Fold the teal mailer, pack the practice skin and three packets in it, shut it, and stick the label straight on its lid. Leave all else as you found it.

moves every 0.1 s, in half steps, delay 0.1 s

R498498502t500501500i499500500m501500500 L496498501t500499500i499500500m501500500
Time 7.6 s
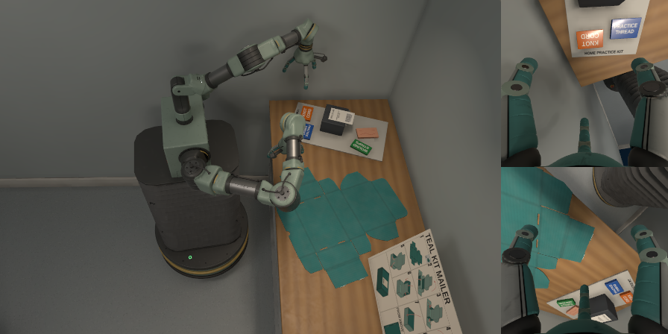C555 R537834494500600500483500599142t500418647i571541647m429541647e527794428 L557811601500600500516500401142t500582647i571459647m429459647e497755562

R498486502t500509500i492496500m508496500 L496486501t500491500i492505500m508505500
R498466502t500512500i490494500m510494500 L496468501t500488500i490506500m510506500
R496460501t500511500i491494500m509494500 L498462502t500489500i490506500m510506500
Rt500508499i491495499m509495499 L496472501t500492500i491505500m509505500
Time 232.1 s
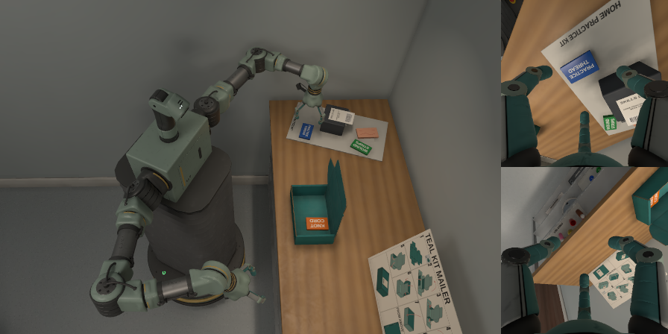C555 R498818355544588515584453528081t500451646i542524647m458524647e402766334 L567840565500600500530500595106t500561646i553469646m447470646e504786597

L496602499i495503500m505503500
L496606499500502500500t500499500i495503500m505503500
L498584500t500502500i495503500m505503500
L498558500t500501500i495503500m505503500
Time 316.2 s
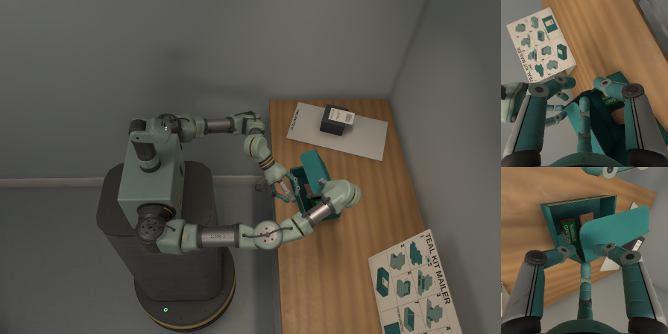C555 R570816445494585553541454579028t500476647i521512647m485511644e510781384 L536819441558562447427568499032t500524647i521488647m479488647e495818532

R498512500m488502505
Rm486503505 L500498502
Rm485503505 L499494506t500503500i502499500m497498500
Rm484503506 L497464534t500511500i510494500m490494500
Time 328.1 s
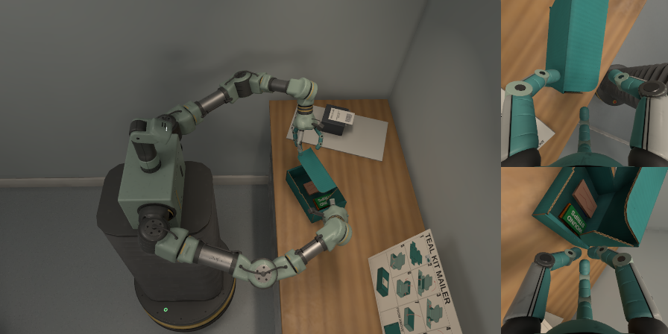C555 R578832436516567573573443537012t500486646i512507647m488507646e505802362 L552812495506589454454462420082t500549646i543475647m458475647e488780553

hold
hold
R503498507500498500500 L507512497502492500500
R508498515500496500500 L514528498504484501500
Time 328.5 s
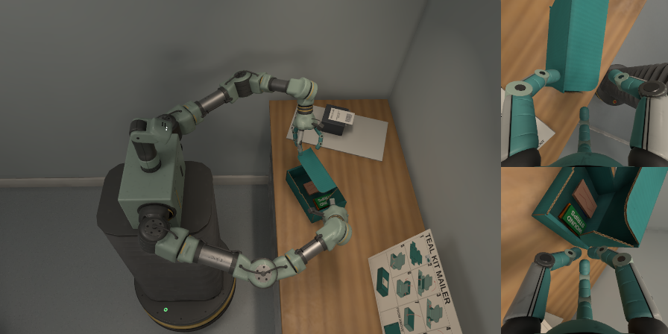C555 R578832436516567572573443537012t500486646i512507647m488507646e505802362 L552812495506589454454462420082t500549646i543475647m458475647e488780553

R511496522500494500500 L518544499504484501500
R510496524500492500500 L518548501
R508496524500492500500 L516550502
R507498521500492500500 L514546502
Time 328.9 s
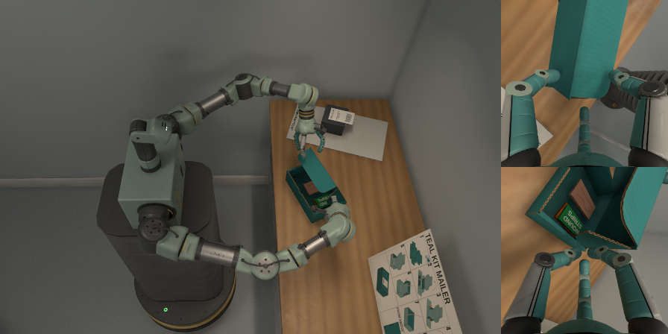C555 R580832440513567573572443540012t500486646i512507647m488507646e507801368 L556819495509589456461463416082t500549646i543475647m458475647e489783552

R504498515 L508532501
hold
hold
hold
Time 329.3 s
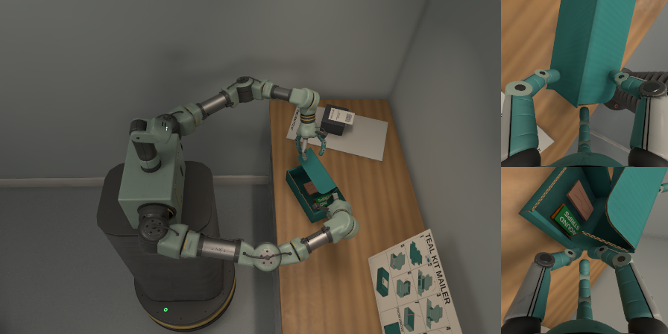C555 R581832443510567573571443542012t500486646i512507647m488507646e508799374 L558824496509589456461463416082t500549646i543475647m458475647e490787552

hold
hold
hold
R494496497
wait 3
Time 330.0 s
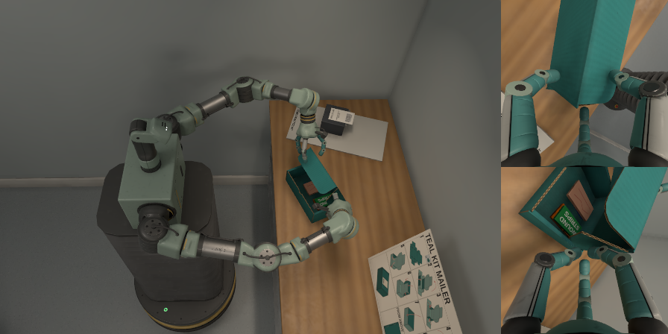C555 R581832442510567573571443542012t500486646i512507647m488507646e508799374 L558825496509589456461463416082t500549646i543475647m458475647e490787552

hold
R494498501 L500498498i493505500m507504500
R491498505 L502498498i490506500m510506500
R491498509 L504498499i490506500m510506500
R491498509 L506498499t500499500i497502500m503502500
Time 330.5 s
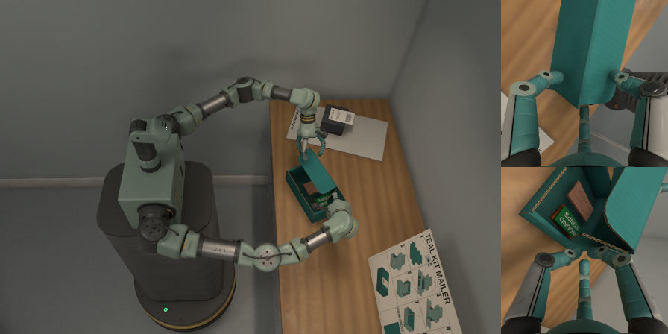C555 R581832443510567573571443542012t500486646i512507647m488507646e508799374 L558825496509589456461463416072t500549646i536479647m464479647e490787551

R493498509 L506498499t500493500i496503499m504503499
R490498511 L506498499i497502499
R490498513 L506498499t500491499i495503498m507504498
R490498513 L507498497t500493499i495503499m507505498
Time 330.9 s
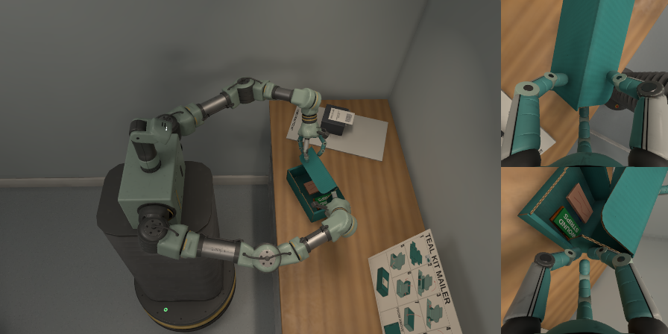C555 R580832445510567573571443542011t500486646i511507646m488507646e508800374 L559825496509589456461463416064t500545647i531482646m467480646e491787550

R490498511 L505496497t500494499i495503499m508505498
R490498511i502499501 L504496499t500495500i494503500
Ri503499501 Li495503499m507504499
Lm506503499
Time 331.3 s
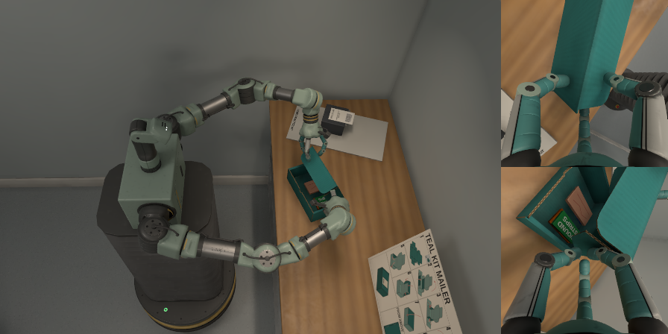C555 R579832446510567573571443542010t500486646i510507646m488507646e508800374 L561825496509589456461463416056t500541646i528483646m471483645e491787549

R490502500i504500501 L493502495503500494500
R486506498i505500501 L485506492506500487500m505502499
R483512495 L480510489509500483500m505501499
R483512493 L478512488509500481500
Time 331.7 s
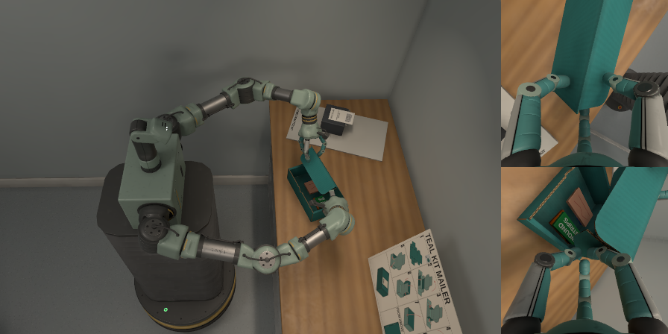C555 R578833446510567573571443542011t500486646i511506646m488507646e508801373 L560826496513590458459466415054t500540646i528483645m472484646e490787551

R483514493 L480512489509500479500
R485514494i504501501 L480514489509500479500i496503499
R485514496 L480514489509500479500
R486514496 L480514489509500481500m504501499
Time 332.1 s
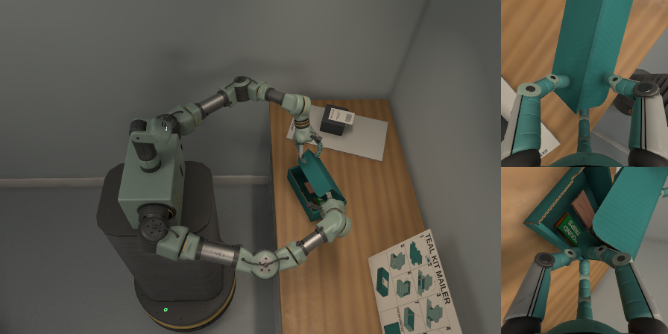C555 R576836445510567573571443542011t500486646i512505646m488507646e507804370 L557828494524590463456476414054t500539646i528482645m472483646e487789555

R488508496i503503502
L491504494i496504499
L495500495500500498500m505501499
Ri503503501 Lm505500499
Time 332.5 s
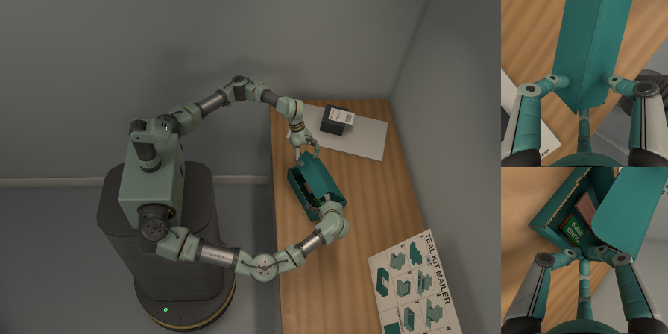C555 R575838445510567573571443542012t500486646i513506647m488507646e506806368 L555829494530589466454482413054t500539646i528482645m472483646e484791558

Ri502503501
hold
R496500499503500496500 L494504497503500496500m504501499
R492508499504500488500 L491510494506500491500
R490514496507500483500 L485516494506500485500
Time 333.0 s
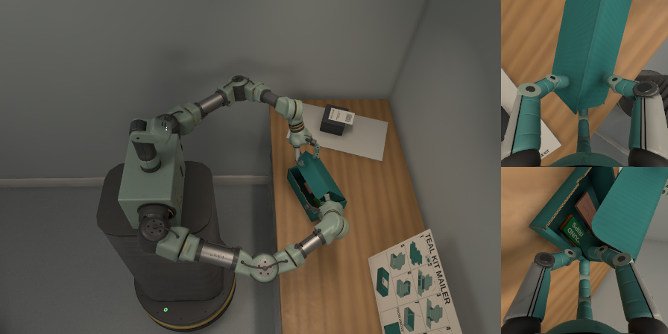C555 R575838445511567574570443542012t500486646i512507647m488507646e506806368 L555830493531589466454482413054t500539646i528482646m473482646e484791558

R489516494507500479500 L481520493509500481500
R489518492509500479500 L481520495509500479500
R491518491507500479500 L480520497509500479500
R494510485507500483500 L484516499507500483500
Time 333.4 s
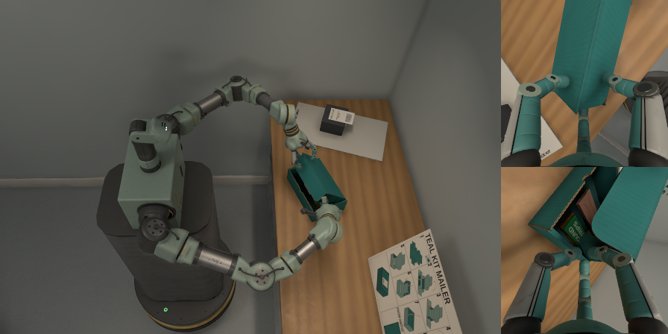C555 R573841444517562576564434540012t500486646i512507647m488507646e503812362 L553832493539587470453491412054t500539646i528482646m473482646e482793560

R501500478 L488510500
R506490473i502501501 Lt500498499
R509488469
R509488471i499499499 Li494502498
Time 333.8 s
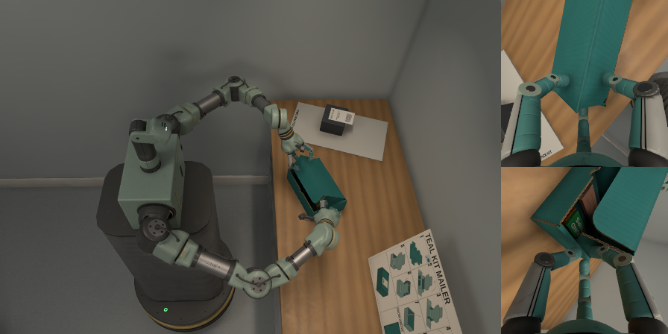C555 R574842441522559578559428537013t500486646i514509648m488507646e501815359 L551835493546585472453497412054t500539646i529483646m473482645e480796562

Ri498498499 Lm503501500
R500494490
hold
hold
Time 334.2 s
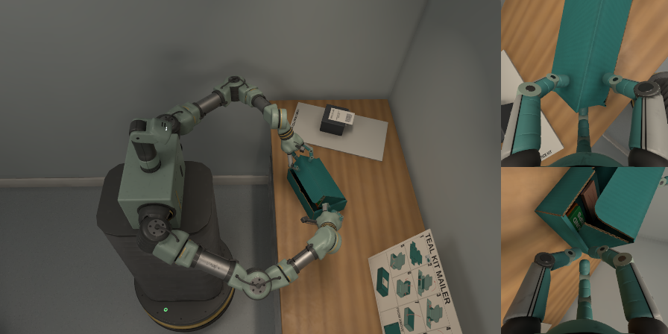C555 R575841438522559578559428537012t500486646i513507647m488507646e501814358 L551835493546585473453497412054t500539646i528483646m473482646e480796562

Lm503502499
Lt500492501
Lt500489502
hold
Lt500493500i494502498
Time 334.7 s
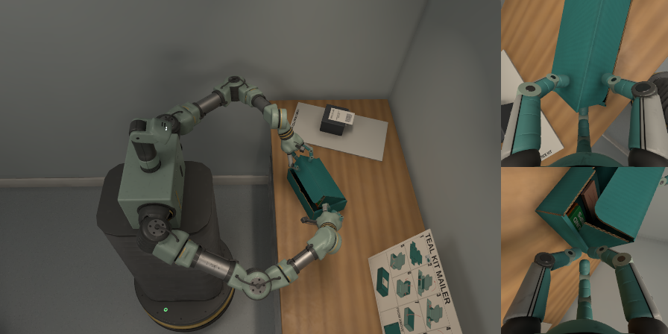C555 R575841438522559578559428537012t500486646i512507647m488507646e500814358 L551835493546585472453497412051t500536647i528483645m473482646e480796562

Lt500497500i493502498m504502499
Lm504501499
Lt500499500i493501499
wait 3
Lt500486499
hold
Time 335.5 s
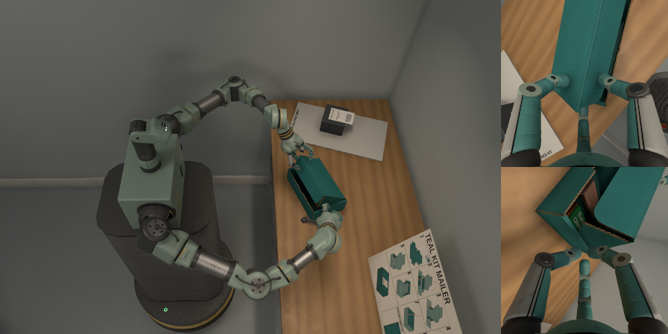C555 R575841438522559578559428537012t500486646i512507647m488507646e500814358 L551835493546585472453497412049t500533649i528482646m474482646e480796562

hold
Lt500495500i492502499m504502499
Lt500498500i492502498m505502499
Lt500499500
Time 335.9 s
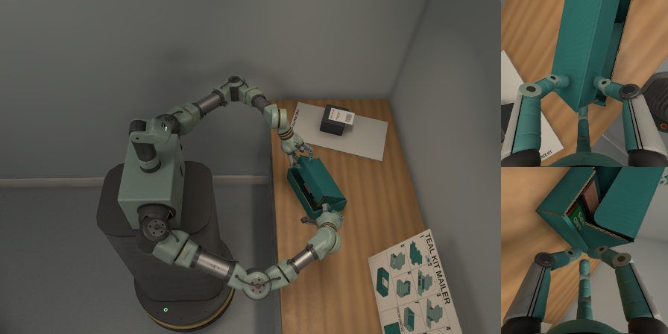C555 R575841438522559578559428537012t500486646i512507647m488507646e500814358 L551835493546585472453497412044t500525650i527482646m474482646e480796562

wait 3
R498488500 L496506499503500496500
R500478502 L492512497504500490500
R500470502 L490516496506500487500
R502468502e507476505 L488518496506500485500
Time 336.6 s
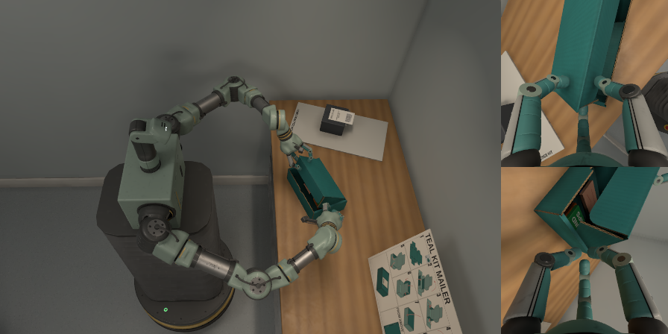C555 R575839438522559578559428537012t500486646i512507647m488507646e501814358 L551836493548584473452499412044t500526650i527482646m474482646e479796563

R502466502 L488520496507500483500
R502466502 L491520494507500483500
R500468502 L491520494507500483500
R499468508498502500500 L491518494506498485500
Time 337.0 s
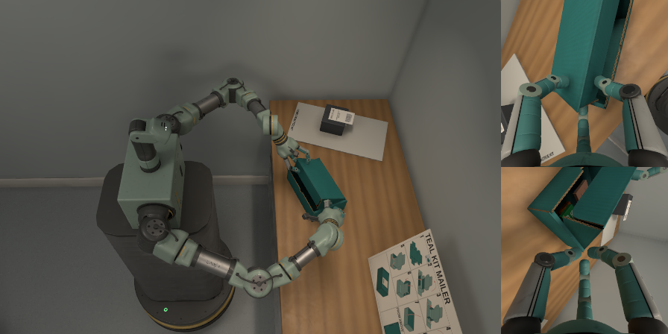C555 R576834438522559578559428537012t500486646i512507647m488507646e502810358 L549839492556580477452508412044t500526650i527482646m474482646e477799564

R499472530489504504500 L492516497506498487500
R497476556478510509500 L494512497504500490500
R498478577472512512500 L494510497503500492500
R497480585468514513500 L496508499501500494500
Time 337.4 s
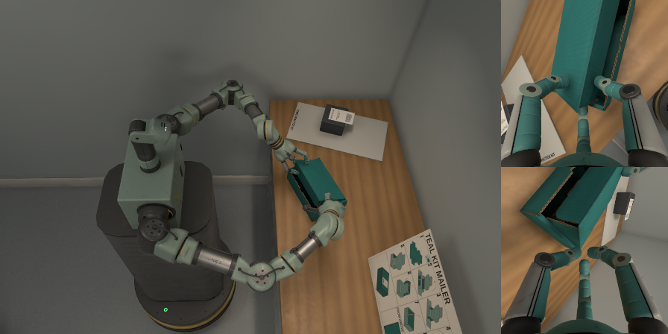C555 R576830444522565573562433541012t500486646i512507647m488507646e504805361 L549841492561576479453514413044t500526650i527482646m474482646e476803564

R496480587468516513500 L496508499503500494500
R495482584468516513500 L496508497503500494500
R488492579474512510500 L494508497503500492500
R478506574481508507500 L494508497503500492500
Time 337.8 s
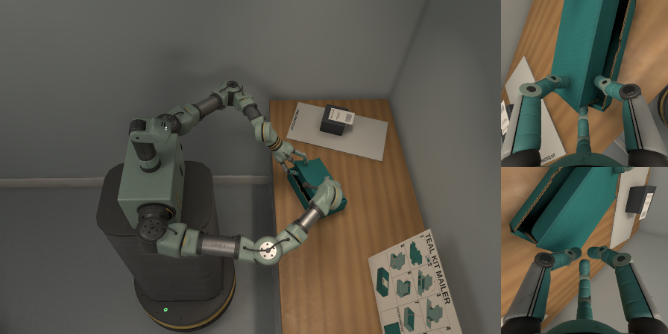C555 R576828458522579558571446546012t500486646i512507647m488507646e509794376 L548843492564574480454517413044t500526650i527482646m474482646e476804564

R465522565 L496508497
R461530557494502501500 L496506497503498494500
R468524537 L496504497
R481512519
